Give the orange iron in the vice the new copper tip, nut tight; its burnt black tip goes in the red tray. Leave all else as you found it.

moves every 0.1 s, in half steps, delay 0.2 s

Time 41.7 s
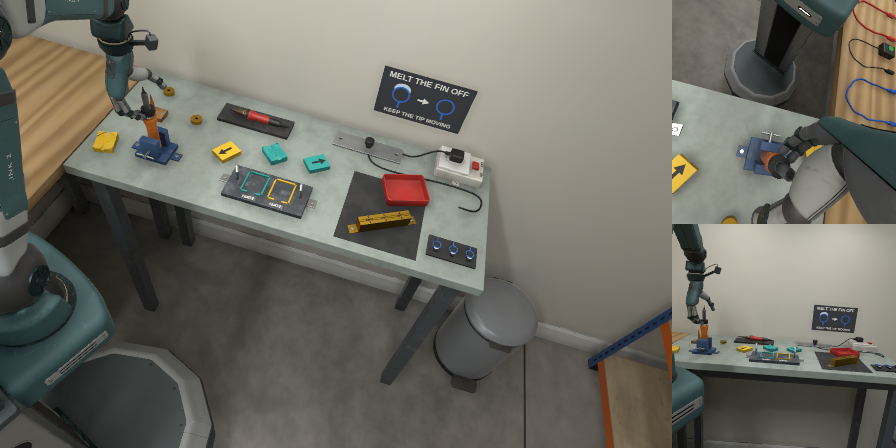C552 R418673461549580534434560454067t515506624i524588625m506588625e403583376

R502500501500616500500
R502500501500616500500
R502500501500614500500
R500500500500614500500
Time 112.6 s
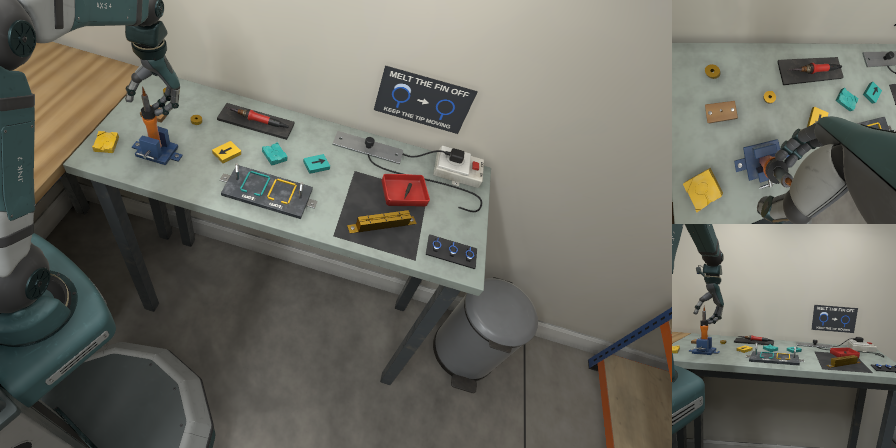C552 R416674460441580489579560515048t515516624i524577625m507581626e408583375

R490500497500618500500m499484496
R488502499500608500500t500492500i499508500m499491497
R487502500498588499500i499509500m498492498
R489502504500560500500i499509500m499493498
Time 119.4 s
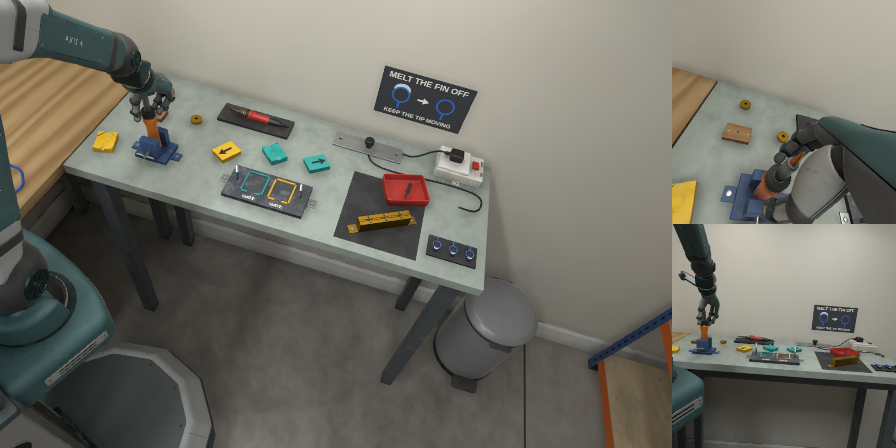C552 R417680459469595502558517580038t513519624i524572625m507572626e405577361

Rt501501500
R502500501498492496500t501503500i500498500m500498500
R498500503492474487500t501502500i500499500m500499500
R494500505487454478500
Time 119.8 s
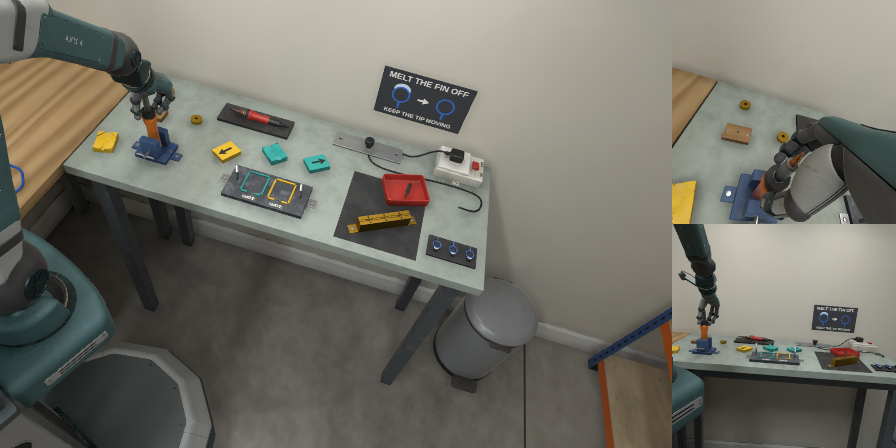C552 R417680459470595501556517581035t515521624i524572625m507572626e405577361

R494498505486438472500
R492500504488428466500
R492500501494426465500
R490500500497430468500
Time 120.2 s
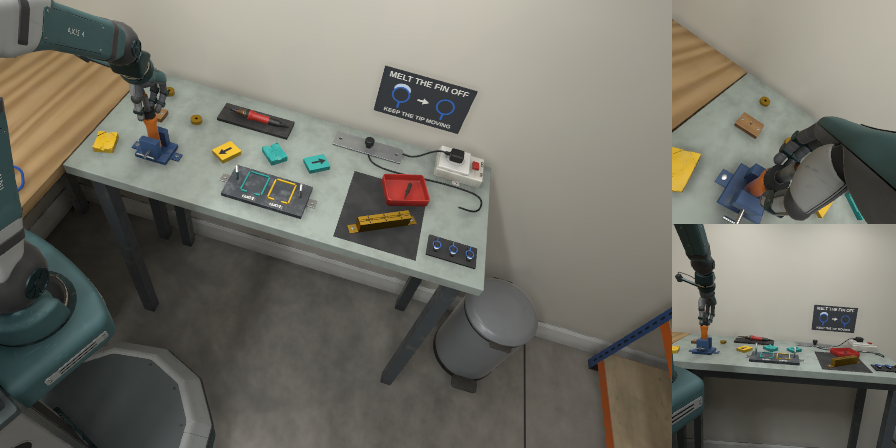C552 R417680459493598484523517596033t515522624i524571625m507571626e404578364

R491500498499440472500
R493500500501456478500t500511500i500489500m500494500
hold
Rt500505500i500494500m500494500
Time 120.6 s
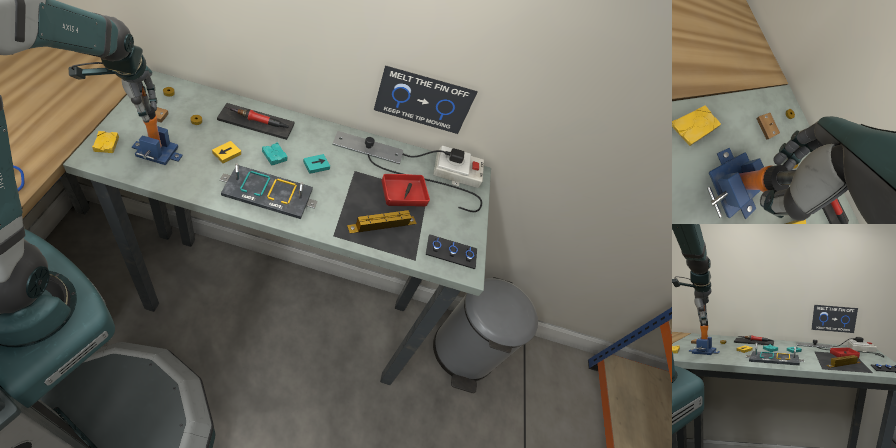C552 R416680459520597486484518597030t515524625i524569626m507570626e403578364

R500500500500500500500i500497499m500499499
Rt502522493i498488496m499490496
Rt505542480i496478491m498481491
Rt508555464i495469485m498473485
hold
R502498501500506503500
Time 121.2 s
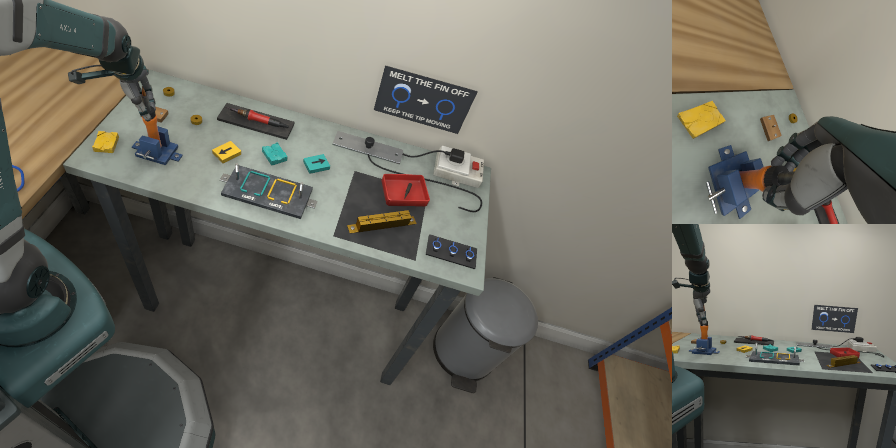C552 R416680459522597487482517597020t515529624i524564625m505564625e403578364

R503498502499522512500t509552467i496471487m499475487
R508498503498538519500t509549470i496473488m499477488
R509498502499550524500t509544476i497477490m499479490
R510498500500556527500t509539481i496482493m497482492
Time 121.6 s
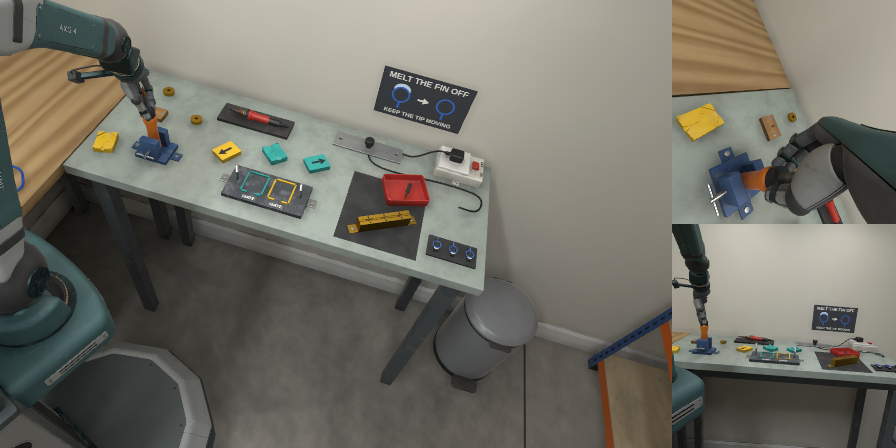C552 R416680459515598485491517598019t512529624i524562625m507564625e404578364

R508498499501560528500t510533486i495487495m496485494
R510498497505556526500t512526491i496491497m498488496
R512500497506548522500t515525491
R512500497505536516500t511530488i497489496m498483494
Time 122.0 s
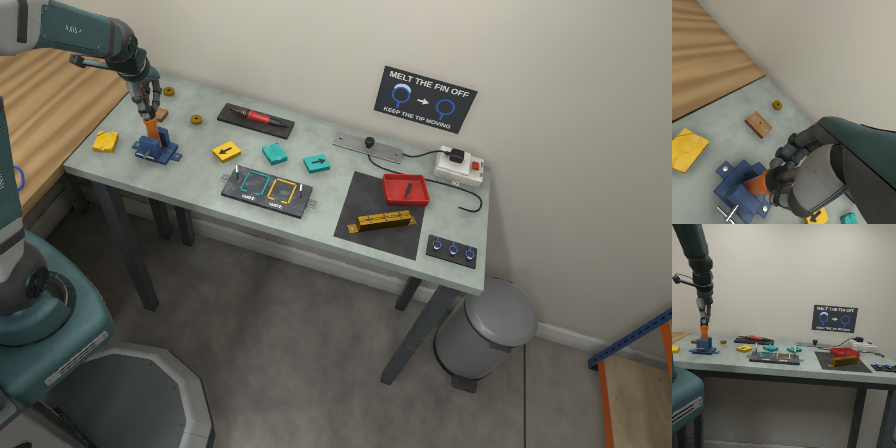C552 R415680460490598485526517595019t510529624i524560625m507567625e404578364

R511502496501520508500t508535484i497486495m498478491
Rt501539478i496482492m498474487
R512502491t497528483i497483492m499477489
Rt495523487m498479490
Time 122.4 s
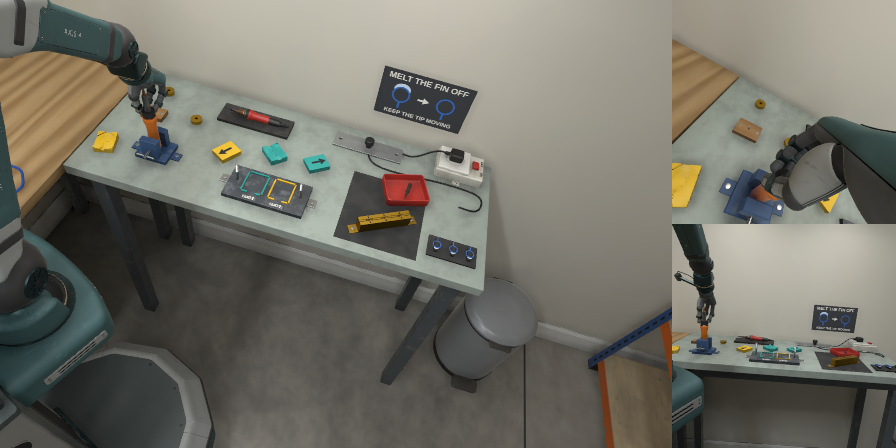C552 R415679461479597492543516589000t526548618i523556624m506564625e404578363

Rt496512494i499490496m497488495
R508500489t499501500i499499500m497499500
Rt499498500i499502500m501502500
Rt497495501i500504500m500504500
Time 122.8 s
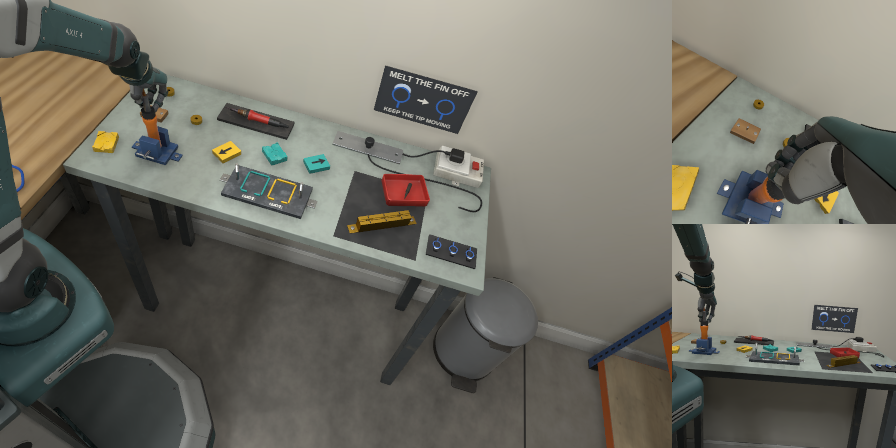C552 R416680461479597492543516589000t529549618i524556624m507563624e405578363

R500500493t493486504i500509500m500509500
Rt486477506i500511500m499510500
Rt482470507i499512500m499504501
Rt480469505i499506500
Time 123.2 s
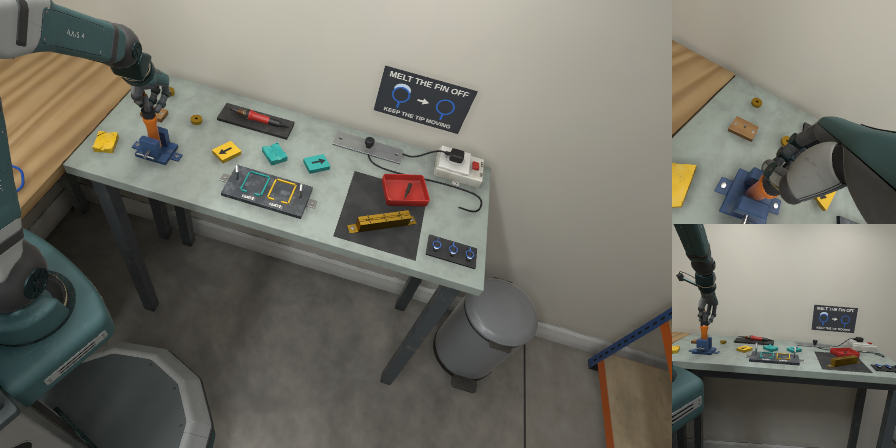C552 R417679460479597492544517588008t533545617i524565625m507570625e405577362

R496510499t479475502i500501501
Rt492495501
Rt501506501i500499500
R500500500500500500500t506510501
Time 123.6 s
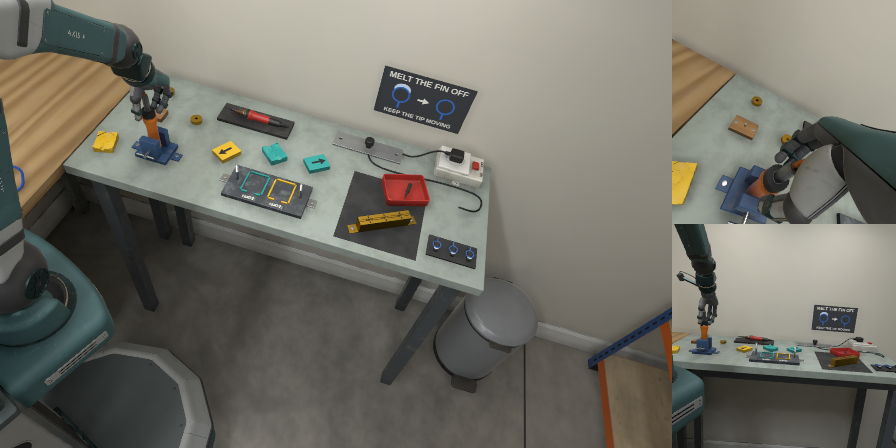C552 R417680459478597491544518588047t510511624i524573625m506572625e405578363

Rt505507500
hold
hold
R503500500496478489500t500503499i500499500m500498499
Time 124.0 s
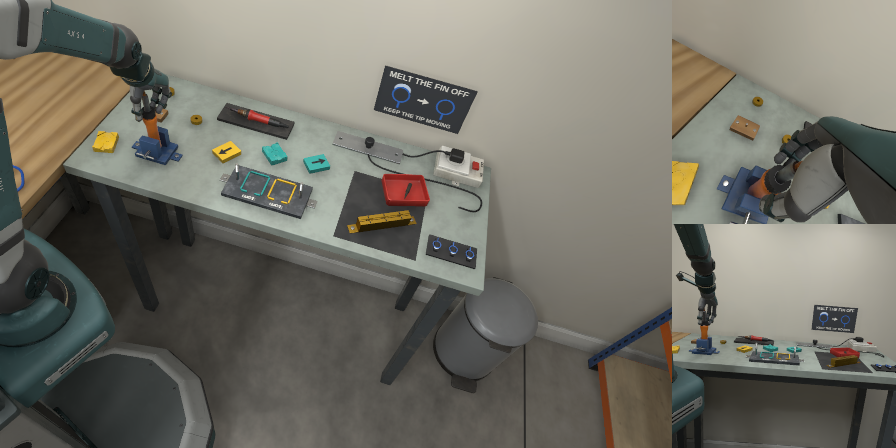C552 R416680459478597491543518588037t515520625i524572625m506572625e405578363

R500500500492454477500t501510498i500496499m500495498
R496500502491434468500t500505499i500498500m500498499
R492500501494426465500t500498501i500500501m500502501
R492498501498430466500i500502501
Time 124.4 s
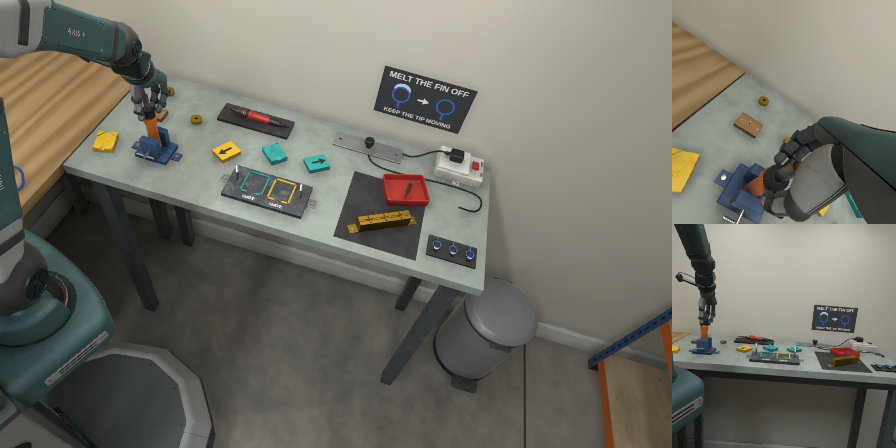C552 R417680459491598485525517595028t516526623i523570625m506569624e404578364

R493500500502442471500i500495500m500496501
R496500499500466483500t500499500m500489500
Ri500494500m500493500
R500500500500498500500i500500499m500494500
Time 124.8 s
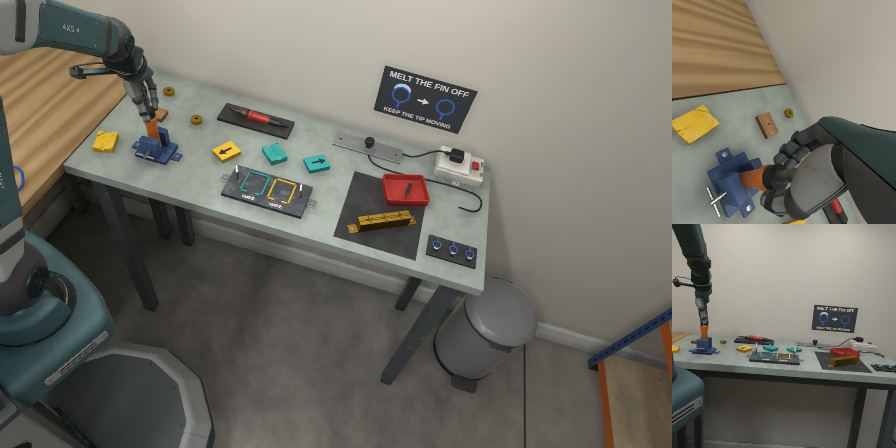C552 R417680459521597486484517597031t515523625i524569626m506569626e404578364

Rt501515497i499493498m500494497
Rt503534488i498484495m499485493
R500500497t506549474i497474490m498477486
Rt508551469i496472488m498474485
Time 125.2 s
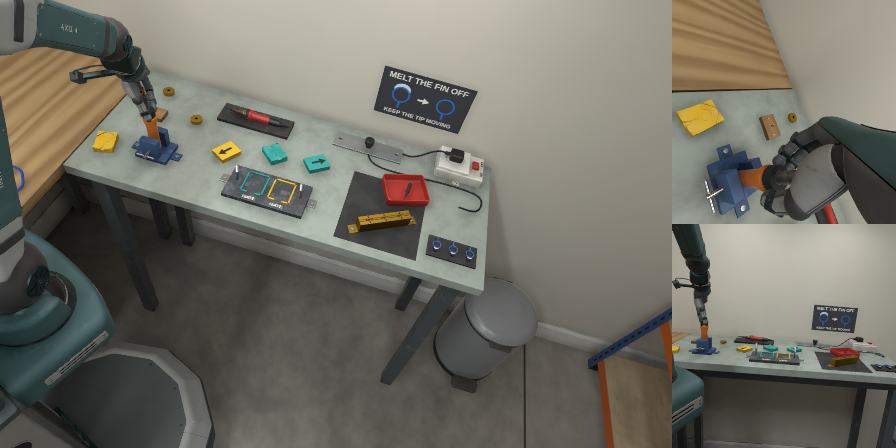C552 R417680460522597487482517597023t515527624i524566625m507563626e404578364

R501498498499504502500t508551468i495471487m497472484
R501498498498516509500
R504498501498530516500
R508498499499546522500t510550469i496473488m498473485
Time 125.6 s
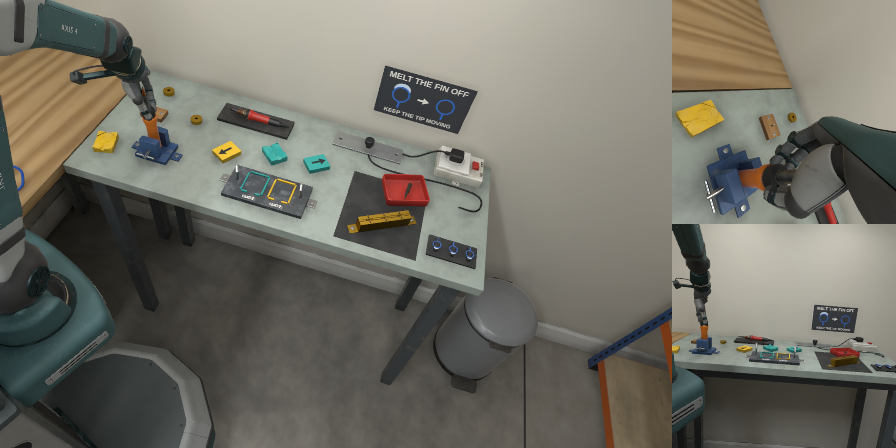C552 R416680460521597486484517597019t514529624i524564625m507563625e404578364

R511498498500554527500t512548471i497475489m498475486
R511500496501558528500t512545475i497477491m498476488
R505498496504558528500t512540479i492481492m499481490
R505500496506552525500t513534484i490486494m499484493
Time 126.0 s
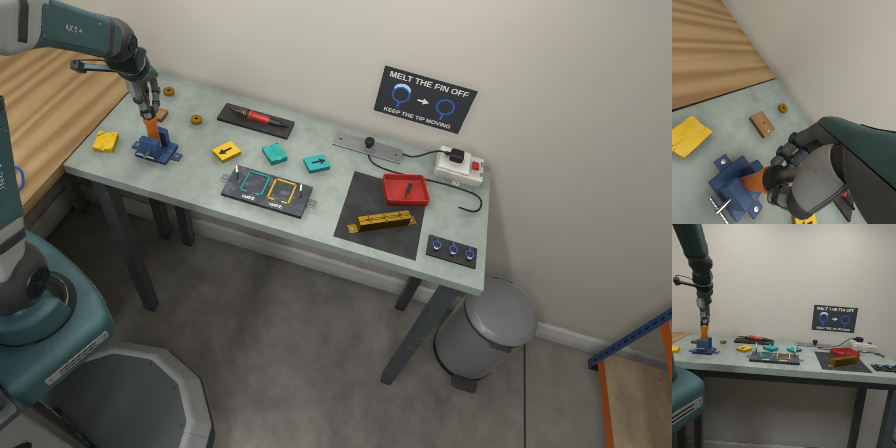C552 R417680459499599483514517598015t510530623i531559624m506561624e404578364

R506500495506542519500t516530487i494485494m501485493
R504500498504524511500t517529488i495483493m504490495
Rt517530487i495480492m502487494
R497500500499502502500t517535483i497477491m501486493
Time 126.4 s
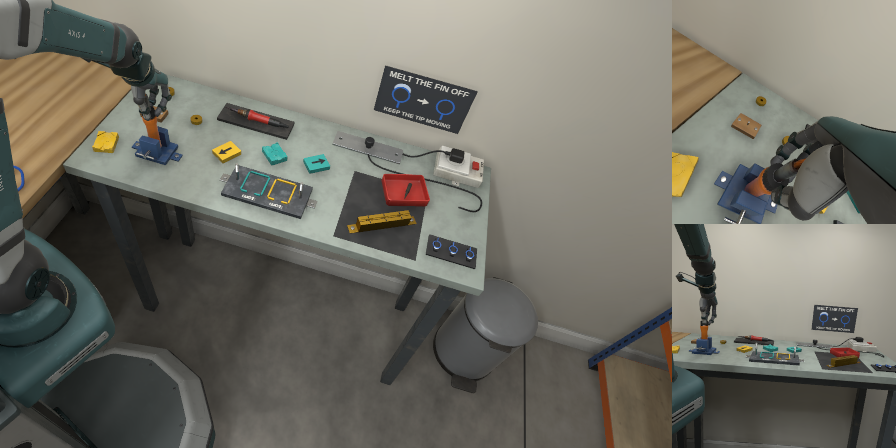C552 R417680459479597491542517589015t507532622i525565625m504559624e405578362

Rt517538481i497475490m501484492
Rt518539479i496474489m500483491
Rt514530487i495480493m499487494
R490498503t504510497i495493498m499496498
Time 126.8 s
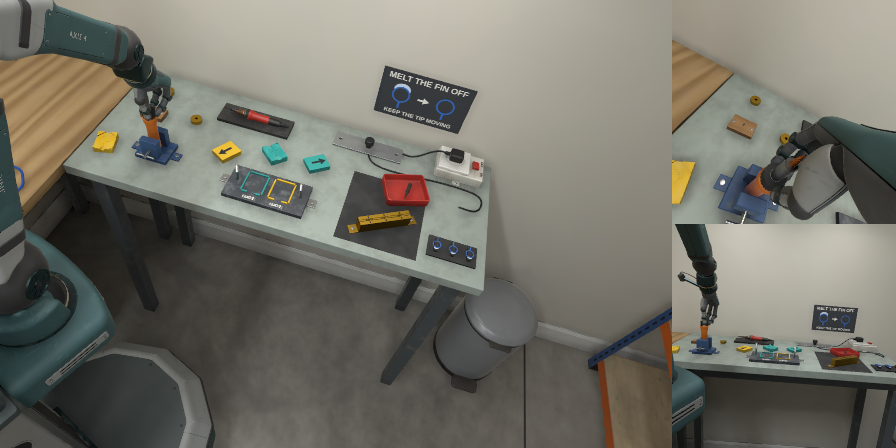C552 R418680459478597492544517588014t509533622i528564625m507559624e405578363

Rt499498500i496502500m501504501
Rt499496500i499503500m501505500
R494500501t500495500i499505500m500506500
Rt505490501i499509500m501511501
